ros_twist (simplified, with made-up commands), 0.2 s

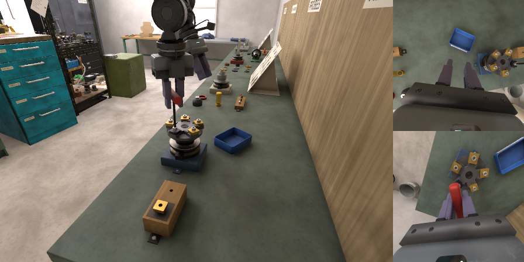R 325 56 217, -1 0 -100, 78 62 0, 21. L 350 295 234, 47 -15 -87, -31 -95 0, 30. Base. Camera 526 -423 424, -24 84 -50, 96 28 1

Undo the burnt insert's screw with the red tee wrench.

right_twist: {linear: {x: 0.001, y: 0.005, z: 0.000}, angular: {x: -0.01, y: 0.00, z: 2.03}}
right_gripper: {position: 0.000}
left_twist: {linear: {x: 0.000, y: 0.000, z: 0.000}, angular: {x: 0.00, y: 0.00, z: 0.00}}
left_gripper: {position: 0.030}
cmd_vel: {linear: {x: 0.000, y: 0.000}, angular: {z: 0.00}}
